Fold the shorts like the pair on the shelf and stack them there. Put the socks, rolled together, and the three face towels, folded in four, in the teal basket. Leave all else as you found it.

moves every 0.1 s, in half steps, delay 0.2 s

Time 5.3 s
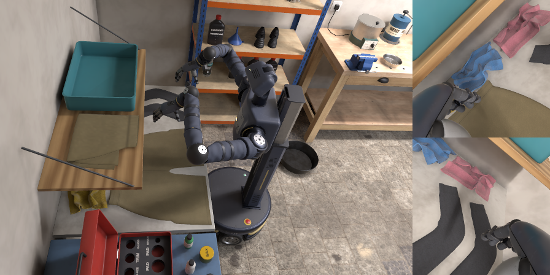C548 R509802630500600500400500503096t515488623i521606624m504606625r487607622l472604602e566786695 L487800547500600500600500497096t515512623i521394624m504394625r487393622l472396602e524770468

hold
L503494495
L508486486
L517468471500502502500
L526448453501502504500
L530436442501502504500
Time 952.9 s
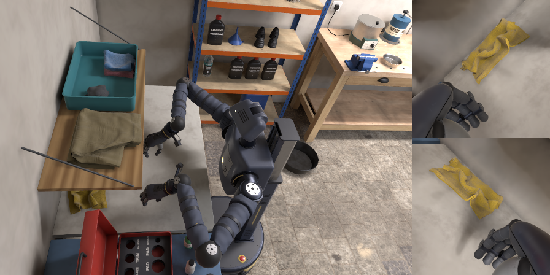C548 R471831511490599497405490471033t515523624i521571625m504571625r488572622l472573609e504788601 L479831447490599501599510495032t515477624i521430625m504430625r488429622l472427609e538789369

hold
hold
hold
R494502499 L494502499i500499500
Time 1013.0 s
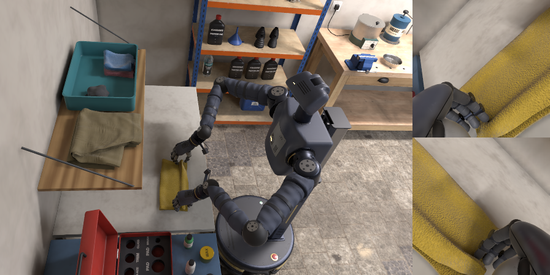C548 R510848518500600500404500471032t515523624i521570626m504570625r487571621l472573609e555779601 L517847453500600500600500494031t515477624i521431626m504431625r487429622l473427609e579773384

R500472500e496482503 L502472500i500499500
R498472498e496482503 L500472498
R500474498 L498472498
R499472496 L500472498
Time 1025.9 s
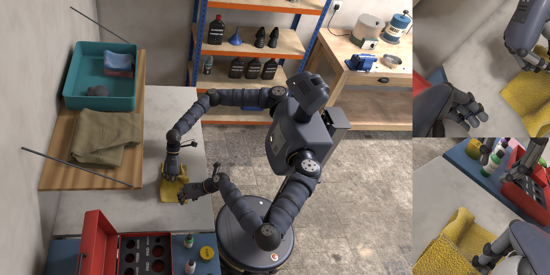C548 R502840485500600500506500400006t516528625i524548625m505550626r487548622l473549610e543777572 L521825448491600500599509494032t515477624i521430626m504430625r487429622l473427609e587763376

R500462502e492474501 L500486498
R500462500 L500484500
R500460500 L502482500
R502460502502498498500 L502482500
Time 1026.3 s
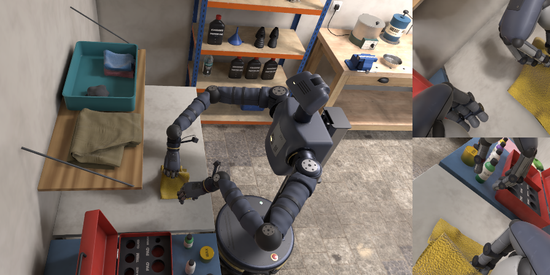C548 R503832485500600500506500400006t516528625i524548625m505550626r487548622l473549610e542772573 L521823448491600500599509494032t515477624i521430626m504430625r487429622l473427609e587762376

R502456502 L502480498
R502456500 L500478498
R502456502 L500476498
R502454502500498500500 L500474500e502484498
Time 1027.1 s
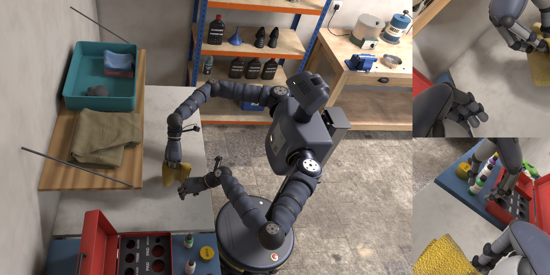C548 R503813485501600501508500400006t516528625i524548625m505550626r487548622l473549610e541763575 L521813448491600500599509494032t515477624i521430626m504430625r487429622l473427609e588757375

R505450503500498500500 L500472498
R505448505500496500500 L500472498
R503446508 L502472500
R503446508500498500500 L500470500
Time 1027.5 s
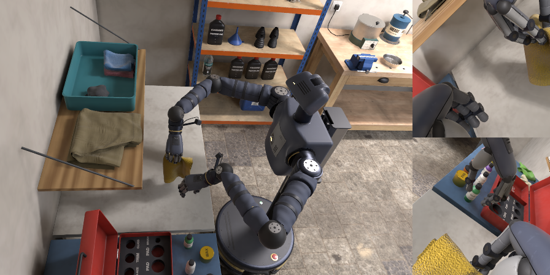C548 R504802486500600500509500400006t516528625i524548625m505550626r487548622l473549610e541757576 L521807447491600500599509494032t515477624i521430626m504430625r487429622l473427609e589755374

R504446509500498500500 L500472498
R504448509 L500474498
R502450512500498500500e503472506 L500474500
R499452514e503468504 L500476500
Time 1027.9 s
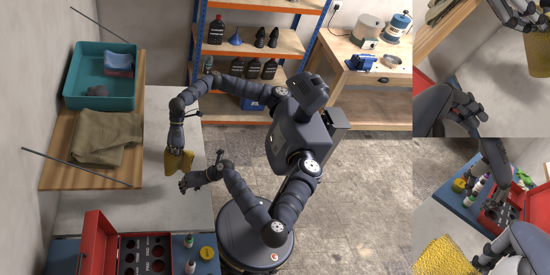C548 R505791488500600500511500401006t516528625i524548625m505550626r487548622l473549610e541753577 L521802447491600500599509494032t515477624i521430626m504430625r487429622l473427609e589752374

R497450517e503472504 L500478500
R496454521502500500500 L500480500
R494454525504500499500 L500480500
R493454528504500499500 L500482502
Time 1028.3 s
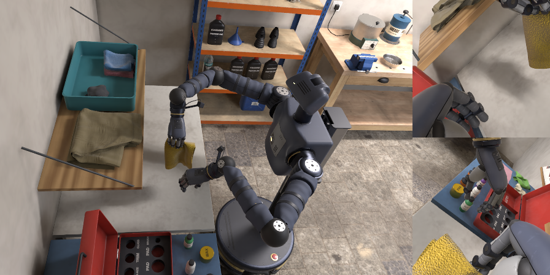C548 R504780491500600500512500401006t516528625i524548625m505550626r487548622l473549610e542747578 L521796447491600500599509494032t515477624i521430626m504430625r487429622l473427609e590750374

R493458528504500501500 L502482502
R494468523 L502486500
R495480515 L500492500
R497492507
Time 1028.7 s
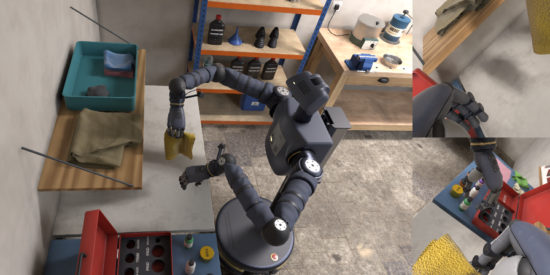C548 R503771497500600503512503401006t516528625i524548625m505550626r487548622l473549610e543743579 L521793447491600500599509494032t515477624i521430626m504430625r487429622l473427609e590749374

hold
hold
hold
hold
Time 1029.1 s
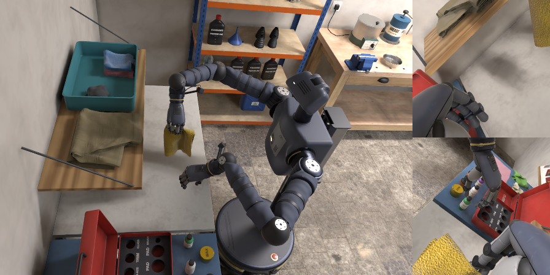C548 R502770498500600503512503401006t516528625i524548625m505550626r487548622l473549610e543742579 L521792447491600500599509494032t515477624i521430626m504430625r487429622l473427609e590749374

hold
hold
hold
hold
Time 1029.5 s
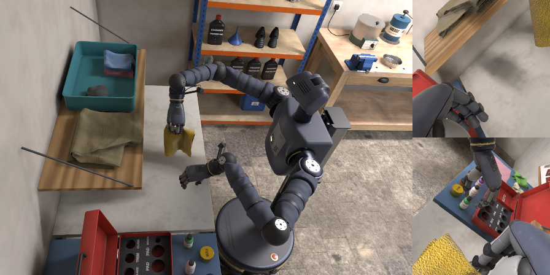C548 R502770498500600503512503401006t516528625i524548625m505550626r487548622l473549610e543742579 L521792447491600500599509494032t515477624i521430626m504430625r487429622l473427609e590749374

hold
hold
hold
hold
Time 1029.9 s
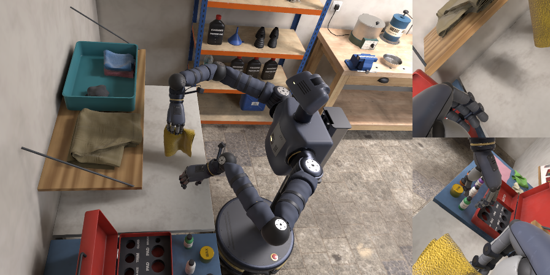C548 R502770498500600503512503401006t516528625i524548625m505550626r487548622l473549610e543742579 L521792447491600500599509494032t515477624i521430626m504430625r487429622l473427609e590749374

hold
hold
hold
hold
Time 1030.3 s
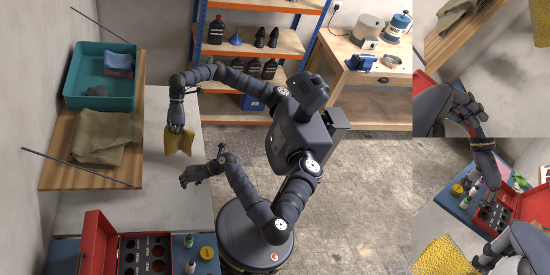C548 R502770498500600503512503401006t516528625i524548625m505550626r487548622l473549610e543742579 L521792447491600500599509494032t515477624i521430626m504430625r487429622l473427609e590749374

hold
hold
R500496502 L500496500
R500488502e502486500 L500490500e500484498
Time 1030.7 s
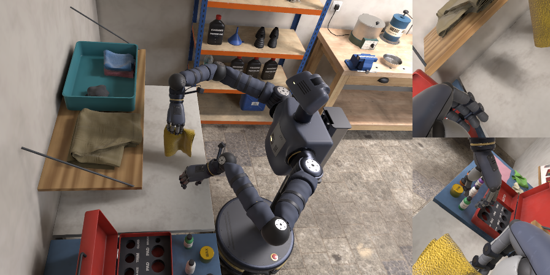C548 R502770498500600503512503401006t516528625i524548625m505550626r487548622l473549610e543742579 L521792447491600500599509494032t515477624i521430626m504430625r487429622l473427609e590749374

R500478500e500474500 L500480500e502474500
R502470500e500466500 L502470500e502468500
R502462500e500464498 L502462500e502464500
R500452500e499460496 L502452500e500460500
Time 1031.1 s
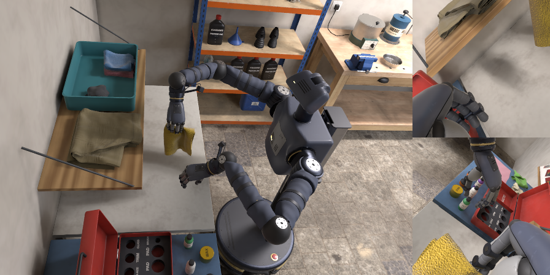C548 R502766498500600503512503401006t516528625i524548625m505550626r487548622l473549610e543738579 L521789447491600500599509494032t515477624i521430626m504430625r487429622l473427609e590744374

R500450500t501529490e499456496 L500448500e500456500
R502458500e500460498 L500458500e500460500
R502466500e500466500 L500468500e500466500
R500468500e500466500 L500468500e500466500
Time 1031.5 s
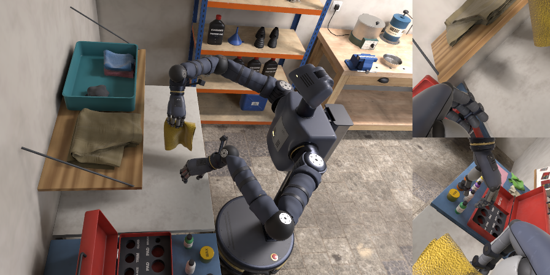C548 R502757498500600503512503401006t516528625i524548625m505550626r487548622l473549610e543729579 L521779447491600500599509494032t515477624i521430626m504430625r487429622l473427609e590735375

R500466500e500464500 L500466500e500466500
R500464500e500464500 L500464500e500466500
R500462502e500464500 L500464500e500464500
R500466502e500466500 L500466500e500464500
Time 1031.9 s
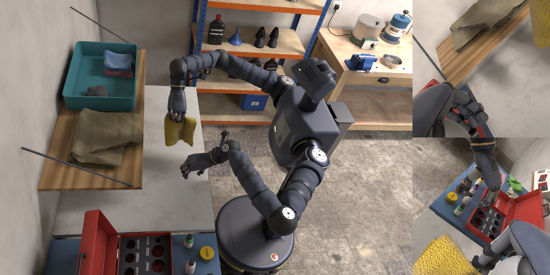C548 R502749498500600503512503401006t516528625i524548625m505550626r487548622l473549610e543721579 L521772447491600500599509494032t515477624i521430626m504430625r487429622l473427609e590728375

R500466500e500466498 L500466502e500466500
R502470500e500470498 L500470502e498470498
R502468500e498468498 L500468500e500470500
R500464500e500466498 L502464500e500466500
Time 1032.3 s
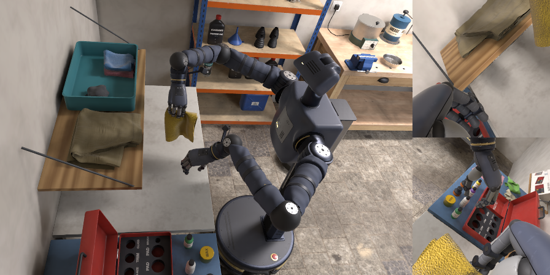C548 R502742498500600503512503401006t516528625i524548625m505550626r487548622l473549610e543714579 L521764447491600500599509494032t515477624i521430626m504430625r487429622l473427609e590721375

R500468500e500468500 L502468500e500468500
R502468500e500468500 L502470500e500468500
R500466500e500466500 L500466500e500466500
R500464500e500464498 L500464500e500464500
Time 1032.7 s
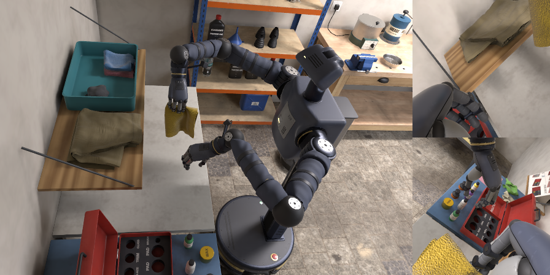C548 R502735498500600503512503401006t516528625i524548625m505550626r487548622l473549610e543707579 L521758447491600500599509494032t515477624i521430626m504430625r487429622l473427609e590714375

R500468500e500468500 L500468500e500468500
R500470500e500468500 L500470500e500470500
R500468500e500468500 L500468500e500468500
R500466502e500468500 L500466500e500466500
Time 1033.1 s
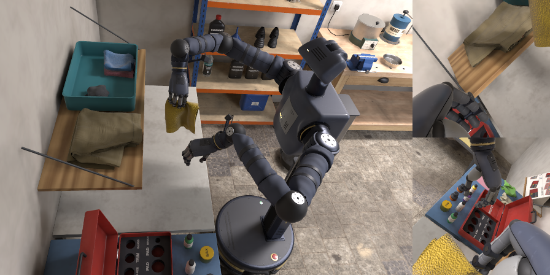C548 R502728498500600503512503401006t516528625i524548625m505550626r487548622l473549610e543700579 L521751447491600500599509494032t515477624i521430626m504430625r487429622l473427609e590707375

R502468502e500470500 L500468502e498468498
R502466500e500468500 L500468502e498466498
R500462500e500462498 L502462500e500462500
R500464500e500462498 L502464500e502464500
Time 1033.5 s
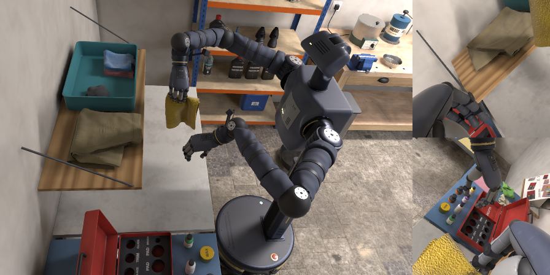C548 R502721498500600503512503401006t516528625i524548625m505550626r487548622l473549610e543693579 L521744447491600500599509494032t515477624i521430626m504430625r487429622l473427609e590699375

R502470500e500468500 L500470500e500470500
R502476500e498474502 L500478500e500474500
R500486500e498480502 L500486500e500480498
hold
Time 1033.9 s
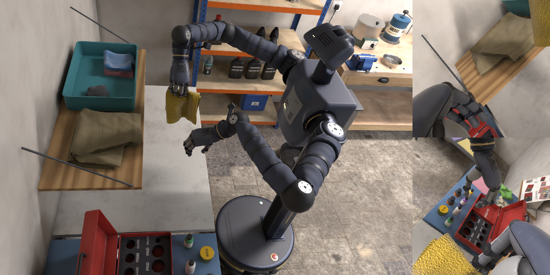C548 R502714498500600503512503401006t516528625i524548625m505550626r487548622l473549610e543686579 L521737447491600500599509494032t515477624i521430626m504430625r487429622l473427609e590692375

hold
hold
hold
hold
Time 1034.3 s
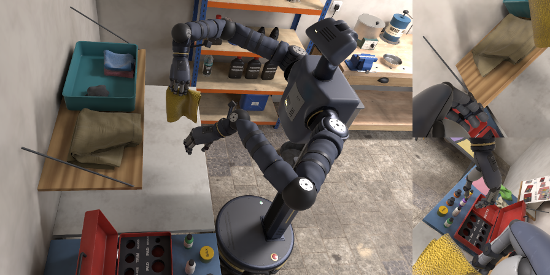C548 R502713498500600503512503401006t516528625i524548625m505550626r487548622l473549610e543685579 L521736447491600500599509494032t515477624i521430626m504430625r487429622l473427609e590691374

hold
hold
R500500502 B500500503
B500500508
B499500516
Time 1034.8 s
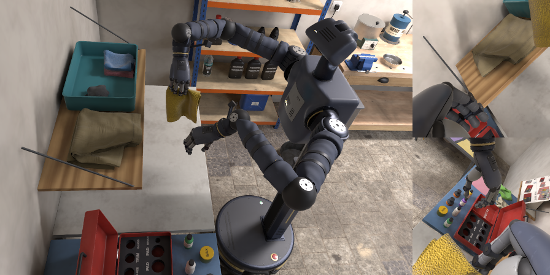C548 R502713498500600503512503401006t516528625i524548625m505550626r487548622l473549610e543685579 L521736447491600500599509494032t515477624i521430626m504430625r487429622l473427609e590691374

B499500524
R503498495 B499500531
L503500495 B499500537
R501498496 B498500544
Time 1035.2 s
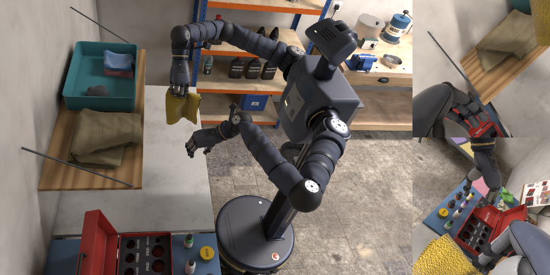C548 R503713491500600503517503401006t517528625i524548625m505550626r487548622l473549610e538685573 L524736441491600500600509499032t515477624i521430626m504430625r487429622l473427609e599691371

B498500550
L502498500 B498500556
B498500561
R502498498 B498500566
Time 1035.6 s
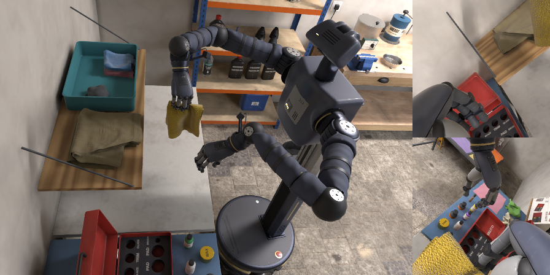C548 R507713471499600503530503405006t518528626i524548625m505549626r487548622l473549610e530685556 L534736425492600499599509513032t515477624i521430626m504430625r487429622l473427609e619691366

B498500570
B497500574
R502500500500498500500 L502500500 B497500578
B497500581
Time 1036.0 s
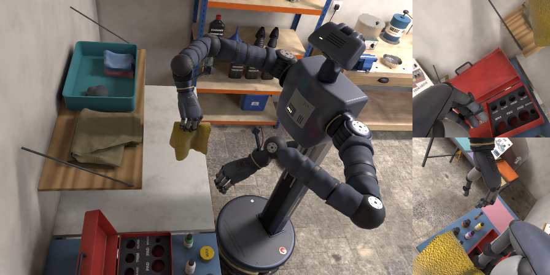C548 R516713444499600503549503413005t519528626i524548625m505549626r487547622l473549610e522685532 L553736404492600497594509532032t515477624i521430626m504430625r487429622l473427609e649691364

B497500583
Rt498529490 B497500584
L502498500 B497500585
B497500586
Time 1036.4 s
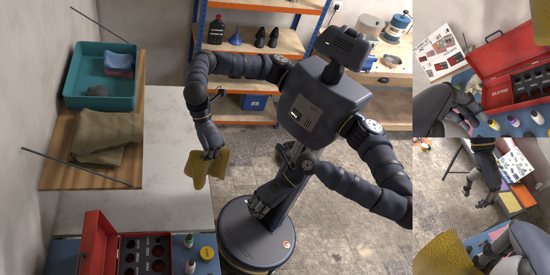C548 R535713415498600503569503427005t520528626i524548625m505548626r487547622l473549610e520685501 L580736385493600495584509554032t515477624i521430626m504430625r487429622l473427609e684691369

L502498502500498500500 B497500586
R502498502 B497500585
B497500583
B497500581
